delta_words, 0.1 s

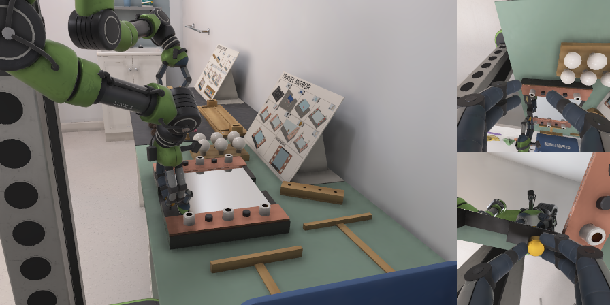R -130 437 804, 2 100 -2, 59 -3 -81, 14, tips 0 -15 145, 12 16 146, -12 16 146. L -182 286 1265, -4 91 -42, 99 10 14, 33, tips 0 25 145, 12 -24 147, -12 -24 146. Base. Camera 505, 1 37 93, 100 -3 0

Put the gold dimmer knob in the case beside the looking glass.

R left 1 down 6 away 1 close 14t500511496i500490497m500492497 L right 0 close 1t500500500i500499500m500500500 B500500500
